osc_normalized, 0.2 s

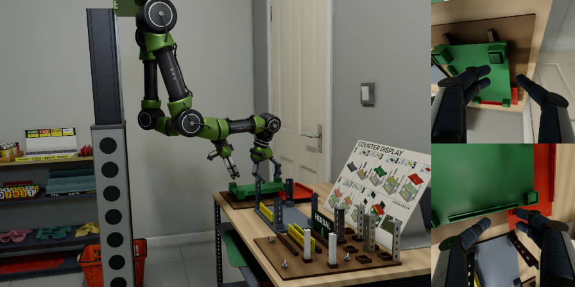R 518 -104 108, 34 12 -93, 94 -6 33, 40, tips 0 -29 146, 12 29 147, -12 29 147. L 408 54 98, 35 -16 -92, 19 98 -10, 41, tips 0 30 145, 12 -28 147, -12 -28 147. Base. Camera 16 -1549 474, 19 97 -14, 98 -19 -3

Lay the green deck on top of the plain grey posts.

[0.127, 0.033, 0.039, 0.076, 0.089, -0.495, 0.36, 0.000, 0.000, 0.000, 0.000, 0.000, 0.000, 0.000, 0.000, 0.000, -0.041, -0.055, -0.014, 0.092, 0.099, 0.154, 0.35, 0.000, 0.000, 0.000, 0.000, 0.000, 0.000, 0.000, 0.000, 0.000, 0.000, 0.000, 0.000]
